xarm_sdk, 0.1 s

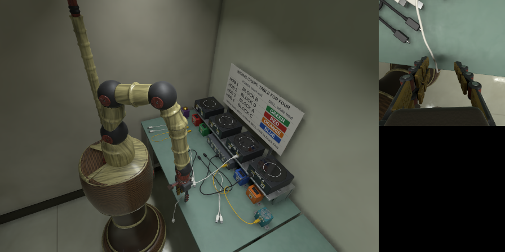R 347 -196 75, 5 1 -100, 31 -95 0, 50. Base. Camera 124 -779 1164, 27 71 -65, 95 -30 7
arm.set_servo_cartesian([346.6, -196.4, 74.5, 179.8, -3.1, 18.2])
arm.set_gripper_position(323)
base.move(0.0, 0.0, 0.0)

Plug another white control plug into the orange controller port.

arm.set_servo_cartesian([343.9, -190.1, 64.1, 179.8, -2.0, 19.6])
arm.set_gripper_position(194)
base.move(0.0, -0.1, 0.0)
